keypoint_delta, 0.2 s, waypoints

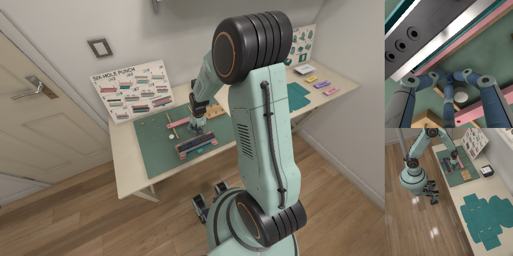R 30 651 428, 0 100 0, -74 0 68, 21, tips 0 -19 147, 16 9 146, -16 9 147. Base. Head -26 56. Camera 1469, 0 83 56, 100 0 0

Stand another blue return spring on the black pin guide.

R500500500496500504503499497t500503500i499499501m502499500 B500500500
